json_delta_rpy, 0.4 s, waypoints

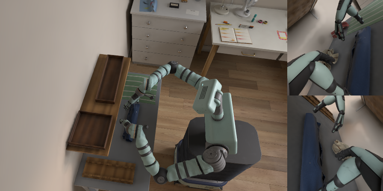R 644 -113 859, 14 -4 -99, 75 66 8, 81, tips 13 -11 103, 17 88 105, 3 89 105. L 651 59 865, 8 -9 -99, -72 69 -12, 81, tips 12 11 103, 18 -89 104, 3 -90 105. Base. Camera 523 629 2111, 3 -55 -83, -99 -12 4

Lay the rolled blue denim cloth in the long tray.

{"right": {"position": {"x": -8.8, "y": 6.6, "z": 0.0}, "rotation": {"roll": 3.0, "pitch": 8.2, "yaw": -23.2}, "thumb": {"thumb_x": 0.1, "thumb_y": 0.3, "thumb_z": -0.2}, "index": {"index_x": -0.1, "index_y": 0.5, "index_z": 0.0}, "middle": {"middle_x": 0.1, "middle_y": 0.2, "middle_z": 0.0}}, "left": {"position": {"x": -10.4, "y": -24.9, "z": 0.0}, "rotation": {"roll": -7.3, "pitch": 13.4, "yaw": 19.8}, "thumb": {"thumb_x": 0.2, "thumb_y": -0.4, "thumb_z": -0.2}, "index": {"index_x": -0.1, "index_y": -0.2, "index_z": -0.1}, "middle": {"middle_x": 0.1, "middle_y": -0.2, "middle_z": 0.0}}}
